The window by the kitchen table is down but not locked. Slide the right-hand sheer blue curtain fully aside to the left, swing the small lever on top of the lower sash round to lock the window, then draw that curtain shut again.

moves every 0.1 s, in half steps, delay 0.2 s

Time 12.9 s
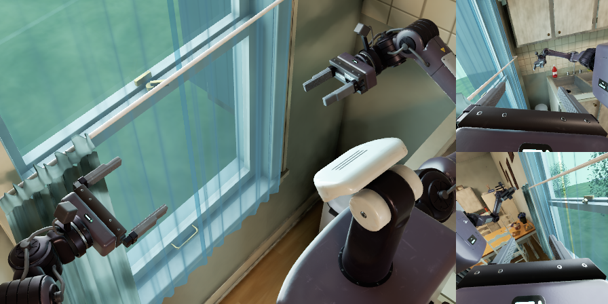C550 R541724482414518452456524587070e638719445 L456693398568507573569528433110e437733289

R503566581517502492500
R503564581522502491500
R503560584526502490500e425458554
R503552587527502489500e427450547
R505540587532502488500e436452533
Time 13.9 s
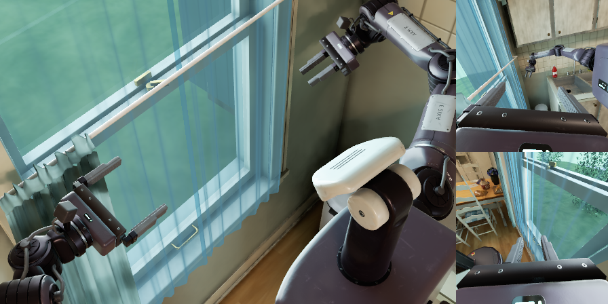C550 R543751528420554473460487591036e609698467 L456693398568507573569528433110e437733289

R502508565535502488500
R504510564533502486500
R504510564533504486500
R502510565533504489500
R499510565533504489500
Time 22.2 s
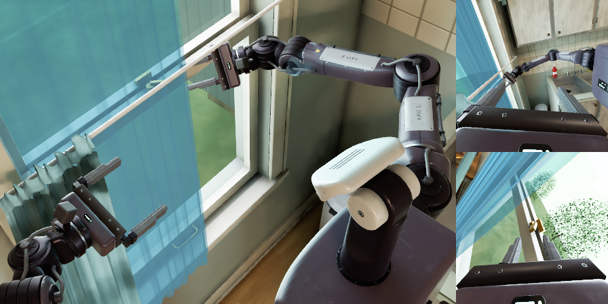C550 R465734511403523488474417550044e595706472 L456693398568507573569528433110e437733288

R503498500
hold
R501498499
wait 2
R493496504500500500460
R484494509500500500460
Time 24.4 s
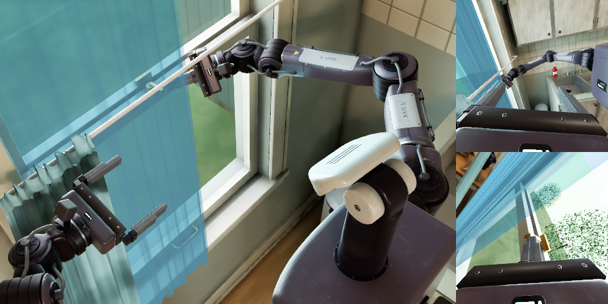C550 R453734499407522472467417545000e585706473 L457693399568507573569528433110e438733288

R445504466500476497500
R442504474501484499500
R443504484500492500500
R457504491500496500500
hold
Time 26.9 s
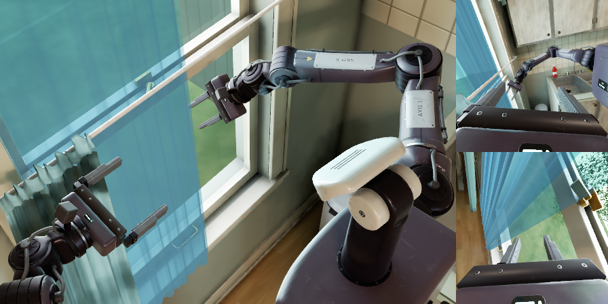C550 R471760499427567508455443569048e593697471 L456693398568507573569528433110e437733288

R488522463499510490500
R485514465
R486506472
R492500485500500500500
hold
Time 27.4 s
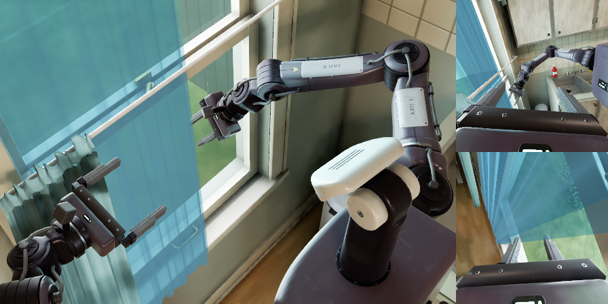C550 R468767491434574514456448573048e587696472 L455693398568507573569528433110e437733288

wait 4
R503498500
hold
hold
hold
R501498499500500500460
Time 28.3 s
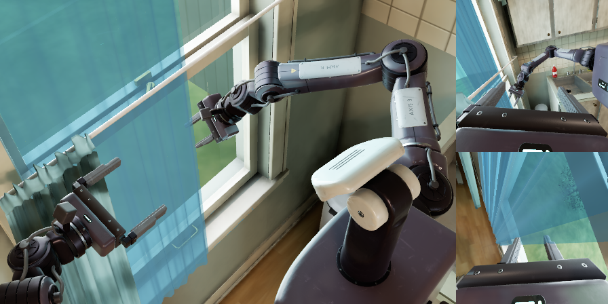C550 R468767491434574514456448573048e587696472 L455693398568507573569528433110e437733288

R501498499500500500460
R501498499500500500460
hold
R503500497500500500460
R503500497500500500470
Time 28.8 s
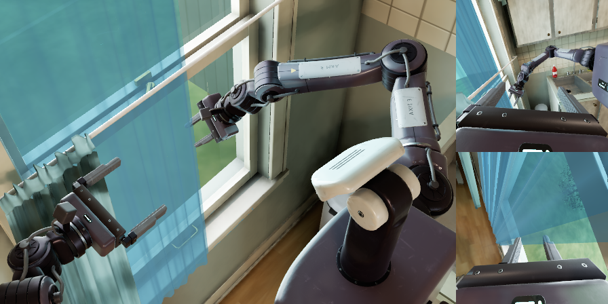C550 R468767491434574513456448573030e587696472 L455693398568507573569528433110e437733288

R505502493
hold
R515502505
R535502527
R557502551
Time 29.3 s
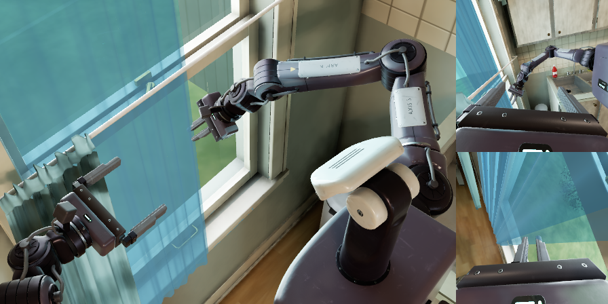C550 R468766492434574512456449574015e587696472 L455693398568507573569528433110e438733288

R570502566
R577502573
R578502575
R577502573e529504493 L504498496
R576502572
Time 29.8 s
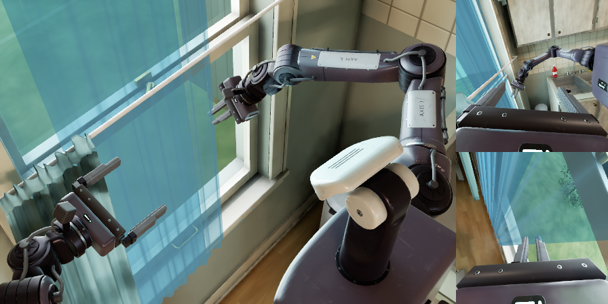C550 R485766510434574512456449574015e599699470 L455693399568507573569528433110e437733288

R577502573
R577502573
R577502573
R578502575
R577502573
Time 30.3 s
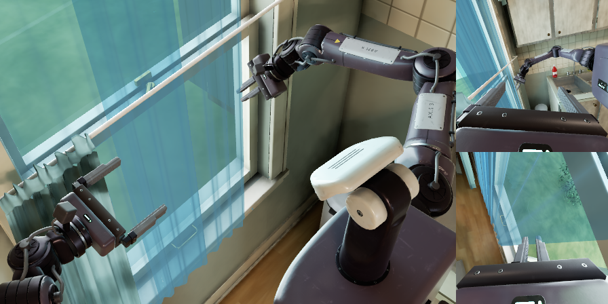C550 R504766530434574512456449574015e605700469 L455693398568507573569528433110e437733288

R577502573
R577502573
R577502573
R572502567
R565502560
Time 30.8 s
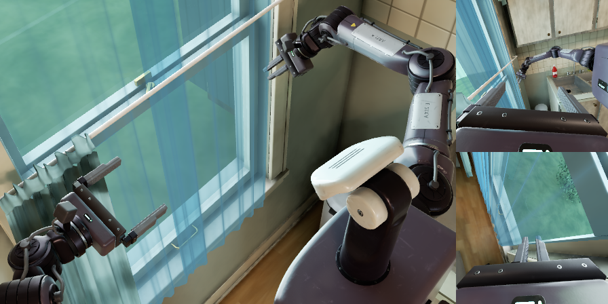C550 R523766551434574511456450574014e600700470 L455693399568507573569528433110e437733288

R554502548
R538502533
R523502517
R514502506
hold
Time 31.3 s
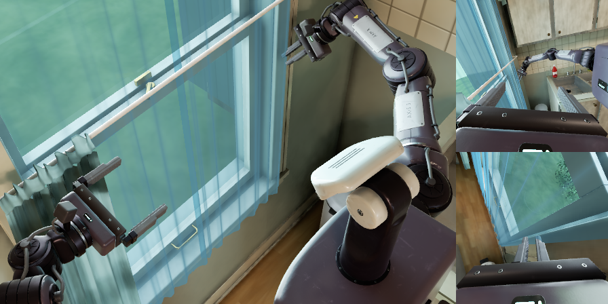C550 R534766562434574511456450575014e590703472 L456693399568507573569528433110e437733288

hold
hold
R506502497507502499518
hold
hold
hold
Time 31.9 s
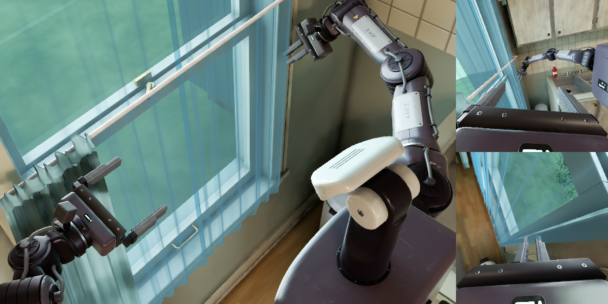C550 R534766563434574512457450575014e591703472 L456693399568507573569528433110e437733288

hold
hold
hold
R499498496500500500500
hold
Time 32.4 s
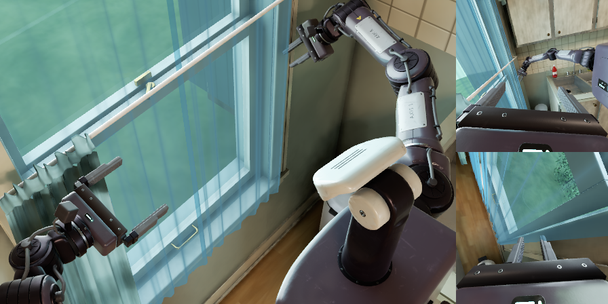C550 R535767563434574514457448574032e592703472 L456693399568507573569528433110e437733288

R502496496
hold
R513486494500500500537
R532470490
R548456478497504500500
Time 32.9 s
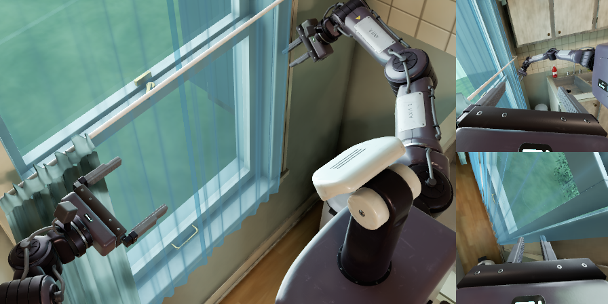C550 R536766563434574514457448574032e592702472 L456693399568507573569528433110e437733288

R555452456491510502500
R550460433484516503500
R534474415480522505500
R522482408477524504500
R520484406476526503500
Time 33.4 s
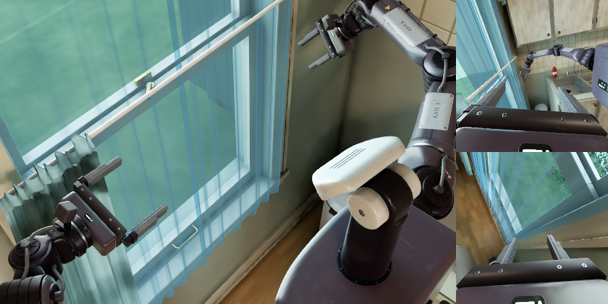C550 R548756550434574514468455583069e614699464 L456693398568507573569528433110e437733288

R519484416479524503500
R516488431481520503500
R512492454487512504500
R504496478
R500498492497502500500
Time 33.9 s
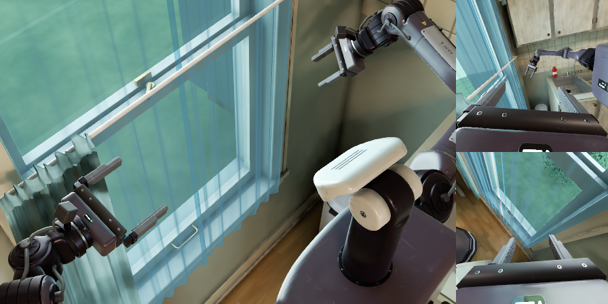C550 R553753531434574514486470594069e630712454 L456693398568507573569528433110e437733289

R500498497
hold
hold
hold
hold
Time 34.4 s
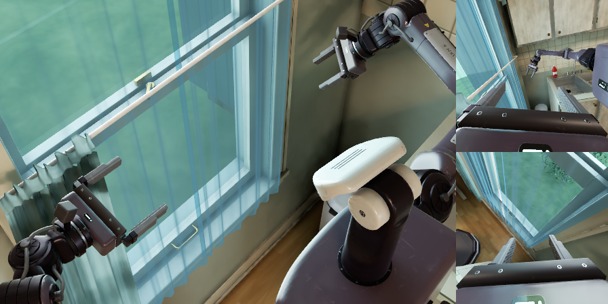C550 R552753530435574514487471595069e630712454 L456693399568507573569528433110e437733289

hold
hold
hold
hold
hold
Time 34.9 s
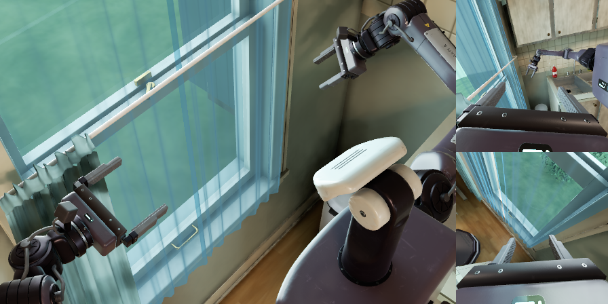C550 R553753530435574514487471595069e630712454 L456693399568507573569528433110e437733289

hold
hold
hold
hold
hold
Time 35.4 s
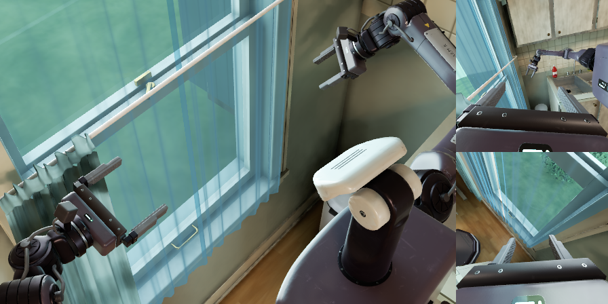C550 R553753530435574514487471595069e630712454 L456693398568507573569528433110e437733289

done
